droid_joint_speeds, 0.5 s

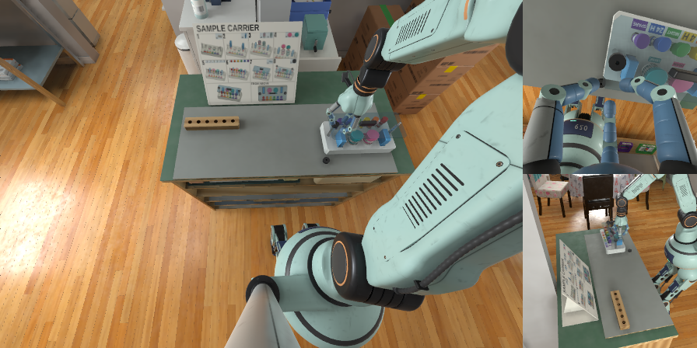R joints 12 12 114 2 45 96, 404 -88 987, 0 -1 -100, -33 -94 1, 31, tips 0 -24 146, 20 12 146, -20 12 146. Torso joints 270. Base. Camera 29 208 1493, 36 -2 -93, -4 -100 0

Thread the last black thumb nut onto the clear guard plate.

[0.01, -0.16, 0.39, 0.02, -0.23, -1.62, 0.75, 0.000, 0.000, 0.000, 0.002, 0.001, 0.001, 0.000, 0.000, 0.000, 0.000, 0.000, 0.000, 0.000]
